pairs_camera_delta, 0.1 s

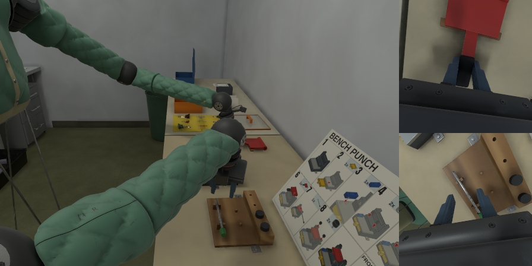R 67 168 769, 0 77 63, 96 18 -22, 44. L 170 39 1259, 34 85 41, 8 41 -91, 26. Base. Camera 1349, 3 -91 -41

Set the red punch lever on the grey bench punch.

R: position x=+0 y=+23 z=-35 rotation rx=+3.3 ry=-7.6 rz=-4.8 | L: position x=+0 y=+0 z=+0 rotation rx=+0.2 ry=+0.1 rz=-0.2 grip=-26 | base forward=+0 left=+0 turn_left=+0.0
